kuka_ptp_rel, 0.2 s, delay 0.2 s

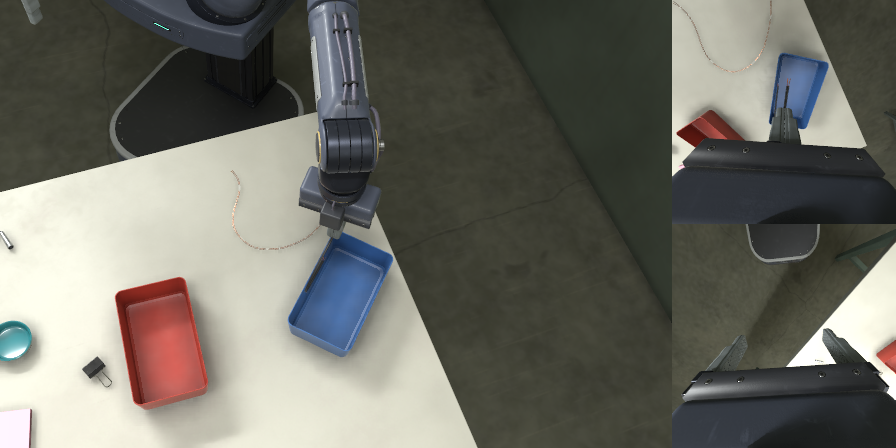R joints -43 28 -12 84 -11 79 35, 431 -25 283, 0 0 -100, 0 100 0, 110. L joints 49 37 18 45 -28 84 -25, 456 636 209, 4 4 -100, -21 98 3, 0. Torso joints 498. Camera 924 818 1221, -42 -16 -89, -52 85 9

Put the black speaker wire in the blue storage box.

L: PTP_REL {A1 0.22, A2 0.36, A3 0.08, A4 -0.82, A5 0.21, A6 0.18, A7 -0.74}
